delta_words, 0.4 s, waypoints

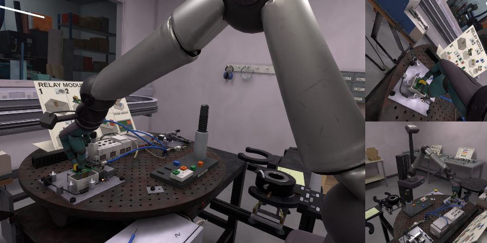R -264 256 558, 7 98 17, -84 -3 54, 4, tips 15 33 124, 16 58 126, 6 45 63, -10 42 56, -22 42 51. Base. Camera 1237, 2 21 98, 100 -9 0

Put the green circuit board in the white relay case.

R left 1 down 2 away 2 tipnear 2 cw 2 tipleft 2 close 4t501512496i502489496m500500500r499501499l500500501
